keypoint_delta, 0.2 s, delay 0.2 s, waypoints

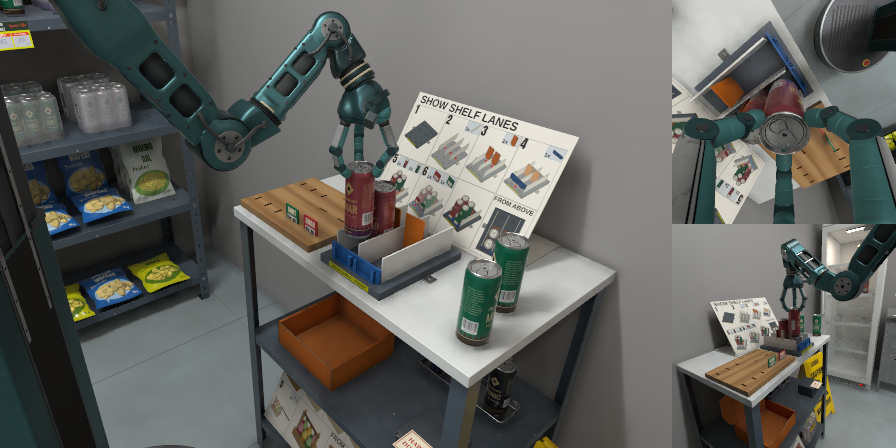R 55 381 923, 0 100 0, -90 0 44, 47, tips 0 -31 152, 28 16 152, -28 16 152. Base. Camera 600, 1 48 88, 100 -2 0

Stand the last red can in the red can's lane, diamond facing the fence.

R501528501487499505512499492t500521492i477485489m524487489 B500500500
